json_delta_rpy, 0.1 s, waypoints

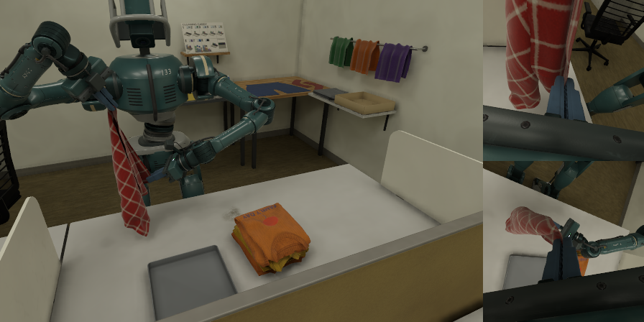R 412 -129 476, -36 41 -84, -46 70 54, 2. L 372 -57 204, -30 -84 -46, -94 33 3, 2. Base. Camera 1276 -63 706, -83 31 -46, 35 94 0

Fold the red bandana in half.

{"right": {"position": {"x": -7.8, "y": -16.6, "z": 0.2}, "rotation": {"roll": -4.6, "pitch": 1.1, "yaw": -13.5}, "grip": 0.04}, "left": {"position": {"x": -5.2, "y": 22.8, "z": 17.3}, "rotation": {"roll": 3.7, "pitch": -0.9, "yaw": 0.9}, "grip": 0.00}, "base": {"forward": -0.4, "left": -0.7, "turn_left": 0.0}}
